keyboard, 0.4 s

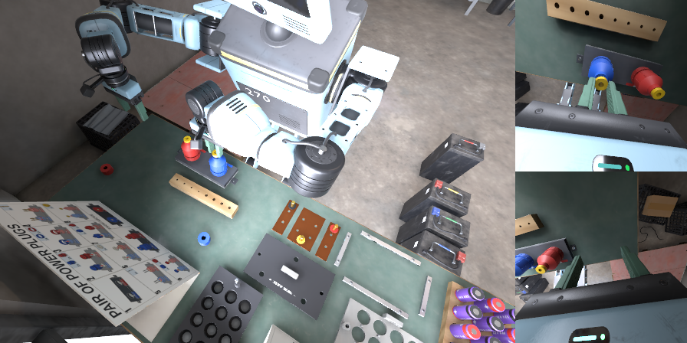R -381 580 587, 0 100 1, -86 0 51, 70. L -113 618 464, 0 100 1, -86 0 51, 22. Base. Camera 754, 3 85 53, 100 -3 0

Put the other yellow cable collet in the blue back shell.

L> f4 x22
